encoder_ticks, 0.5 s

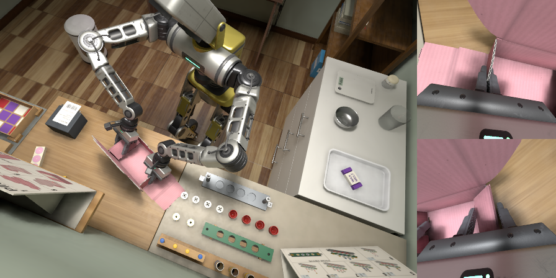R joints 97 23 -122 106 -134 61 -71, 506 -79 48, 59 0 -81, -8 -99 -6, 46. L joints 93 30 -124 103 -139 54 -84, 520 119 18, 58 -4 -81, -7 -100 0, 2. Torso joints 386. Base. Camera 594 441 1057, -35 -23 -91, -65 76 6
3149,2306,654,3252,525,2745,1240,46,3102,2389,642,3225,467,2658,1090,2,386,0,0,2048

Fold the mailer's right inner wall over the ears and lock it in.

3124,2290,627,3245,454,2783,1278,46,3078,2384,633,3207,451,2642,1096,0,385,0,0,2048
